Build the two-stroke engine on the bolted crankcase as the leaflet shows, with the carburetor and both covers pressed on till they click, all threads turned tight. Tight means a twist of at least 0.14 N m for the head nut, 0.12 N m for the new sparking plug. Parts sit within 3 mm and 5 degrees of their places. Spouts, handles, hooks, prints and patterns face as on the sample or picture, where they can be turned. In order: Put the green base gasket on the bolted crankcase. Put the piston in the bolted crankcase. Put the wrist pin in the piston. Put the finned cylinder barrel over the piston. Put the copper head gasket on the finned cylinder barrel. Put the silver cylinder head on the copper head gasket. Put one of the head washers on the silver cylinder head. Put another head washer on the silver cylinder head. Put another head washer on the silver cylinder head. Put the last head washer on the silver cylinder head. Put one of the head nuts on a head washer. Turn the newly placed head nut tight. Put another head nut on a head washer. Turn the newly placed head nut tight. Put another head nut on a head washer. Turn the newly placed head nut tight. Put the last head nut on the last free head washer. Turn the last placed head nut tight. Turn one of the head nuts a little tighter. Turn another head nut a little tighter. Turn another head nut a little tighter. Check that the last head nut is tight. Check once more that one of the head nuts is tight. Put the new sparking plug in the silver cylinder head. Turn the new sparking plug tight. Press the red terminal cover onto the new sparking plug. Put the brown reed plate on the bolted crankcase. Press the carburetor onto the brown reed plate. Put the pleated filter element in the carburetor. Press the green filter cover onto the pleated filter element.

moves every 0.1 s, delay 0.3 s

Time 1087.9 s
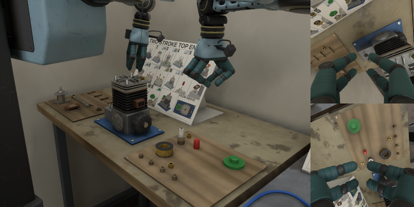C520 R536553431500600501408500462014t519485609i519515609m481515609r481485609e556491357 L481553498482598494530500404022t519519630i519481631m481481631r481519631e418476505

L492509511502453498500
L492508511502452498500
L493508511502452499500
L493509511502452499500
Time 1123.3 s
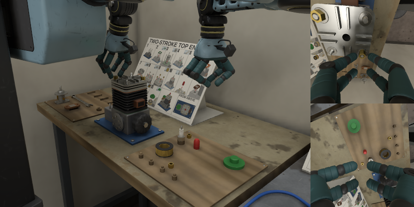C520 R536554431500600501408500462014t519485609i519515609m481515609r481485609e556491357 L464552474476595520436500423019t518518631i519483631m481483631r481517631e418473504

L500499492500429500500
L502499493500429500500
L504499494500429500500e474501506
L505500495500429500500e472499505
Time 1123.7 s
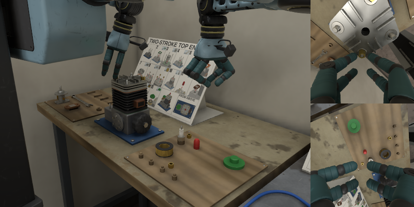C520 R536554431500600501408500462014t519485609i519515609m481515609r481485609e556491357 L464552471470595495515500401019t518518631i519483631m481483631r481517631e415476506

L506499496500429500500e470496504
L506499497500429500500
L506499499500429500500
L506500500500429500500
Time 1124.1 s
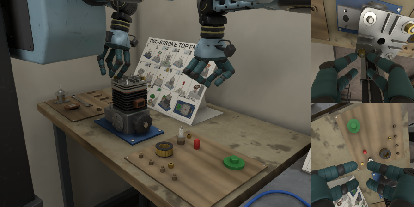C520 R536554431500600501408500462014t519485609i519515609m481515609r481485609e556491357 L465552469483595475584500446019t518518631i519483631m481483631r481517631e406476508

L506499502500429500500
L506500503499430499500e484488498
L504500504499434499500
L503502504499440499500
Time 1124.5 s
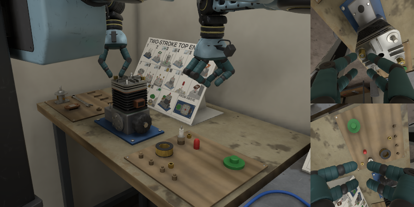C520 R536553431500600501408500462014t519485609i519515609m481515609r481485609e556491357 L468552468508595471596500526019t518518631i519483631m481483631r481517631e396475509

L502502504499450500500
L501502503500462500500
L500501502500477500500
L499500500500489500500
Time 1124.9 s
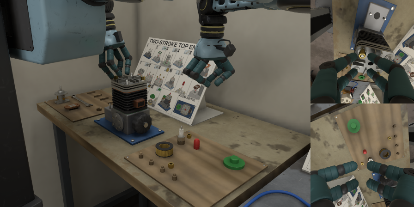C520 R536553431500600501408500462014t519485609i519515609m481515609r481485609e556491357 L471553470527595485549500587019t518518631i519483631m481483631r481517631e392471508

hold
hold
hold
Lt500495500i500505500m500504500r500496500
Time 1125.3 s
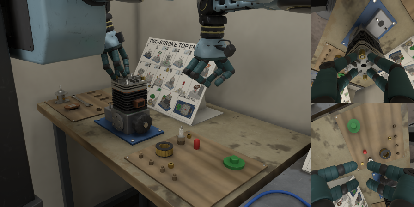C520 R536554431500600501408500462014t519485609i519515609m481515609r481485609e556491357 L471553471530595495517500598019t518518631i519483631m481483631r481517631e393471508

hold
Lt500495500i500506500m500504500r500496500
Lt501500500i500506500m500504500r500495500
Li500501500m500504500
Lm500504500r500495500
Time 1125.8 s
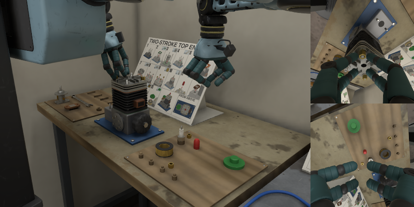C520 R536553431500600501408500462014t519485609i519515609m481515609r481485609e556491357 L471553471530595495517500599012t518514631i519486631m481485631r481515631e393471508

L499500500m500504500r500495500
Lm500504500r500495500
Lm500504500r500495500
Lm500504500
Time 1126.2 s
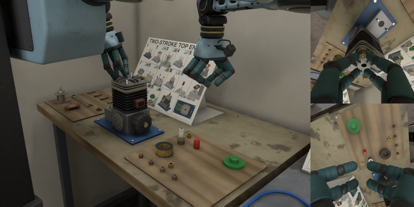C520 R536553431500600501408500462014t519485609i519515609m481515609r481485609e556491357 L471553471530595495517500599011t519515631i519487632m481489631r481510631e393471508

Lt499495498i500509496m500506497r500494497
Lt499490496i500517493m500513493r500486493
L499500499500501500500t500486494i500523489m500519489r500480488
L499500499500508500500r500481489
L499499498500518500500e498498500
L498499497500532500500
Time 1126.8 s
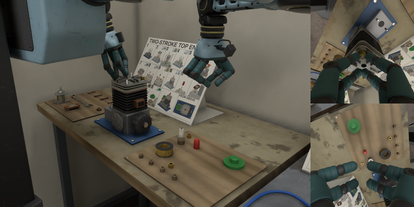C520 R536553431500600501408500462014t519485609i519515609m481515609r481485609e556491357 L471553471530595495517500599008t518513630i519489631m481494630r481505631e393471508

L497500496500543500500
L495500495500554500500
L494500495500561499500
L493499496500564499500
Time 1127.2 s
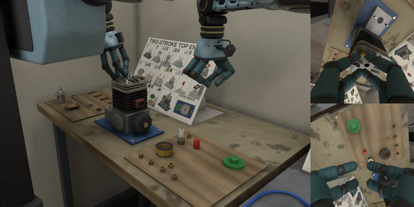C520 R536553431500600501408500462014t519485609i519515609m481515609r481485609e556491357 L471553470528595488540500592007t519512630i519489631m481494630r481505630e393471508

L492499497499566499500e518508501
L492500498500566500500
L492500499500566500500
L492499501500566500500
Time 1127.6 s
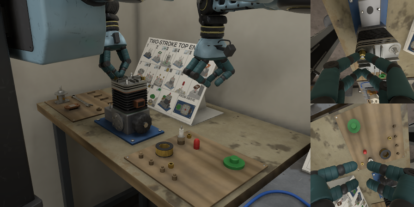C520 R536553431500600501408500462014t519485609i519515609m481515609r481485609e556491357 L469553468513595473590500544007t519512630i519489631m481494630r481505630e394474508

L492499502500567500500
L493499503500567500500e530501495
L494500504500566500500e529499494
L495500505500561500500e524497494
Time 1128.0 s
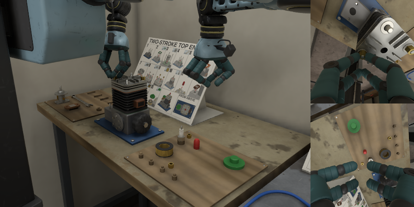C520 R536553431500600501408500462014t519485609i519515609m481515609r481485609e556491357 L466553468490595471595500468007t519512630i519489631m481494630r481505630e402476509

L496500505500556500500
L497499504500546500500
L498499503500535500500
L499499502500521500500
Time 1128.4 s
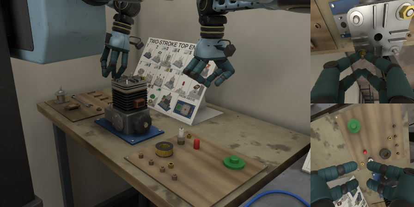C520 R536554431500600501408500462014t519485609i519515609m481515609r481485609e556491357 L464553470473595486547500412007t519512630i519489631m481494630r481505630e411476507

hold
hold
L499500499
hold
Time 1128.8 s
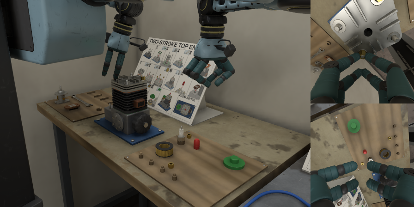C520 R536553431500600501408500462014t519485609i519515609m481515609r481485609e556491357 L463553472469595497510500401007t519512630i519489631m481494630r481505630e416476506

hold
Lt500494497i500511495m500509495r500490495
Lt500501500i500501500m500499500r500499500
Lt500502500i500498500m500498500r500502500
Lt500504500i500496500m500497500r500504500
Lt500506500i500495499m500492500r500511500
Li500495499m500492500
Lt499501501i500498500
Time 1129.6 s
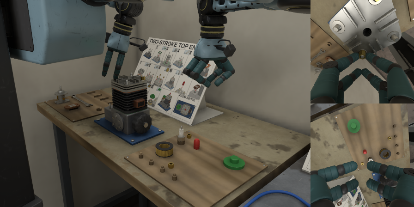C520 R536553431500600501408500462014t519485609i519515609m481515609r481485609e556491357 L463553472469595497509500400011t519514630i519486632m481491631r481506631e416475506

Lr500504500
Lm500498500
hold
hold
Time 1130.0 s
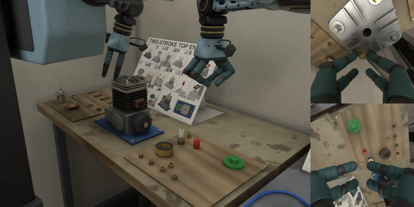C520 R536553431500600501408500462014t519485609i519515609m481515609r481485609e556491357 L463553472469595497509500400020t519518631i519482631m481484631r481516631e416476506

Rt500498503i500502503m500502503r500498503
Rt500488514i500512514m500512514r500487514
Rt500471521i500531522m500531522r500469522
Rt500460518i500543519m500543519r500457519
Rt500463508i500538509m500538509r500462509
Ri500525501m500525501r500475501
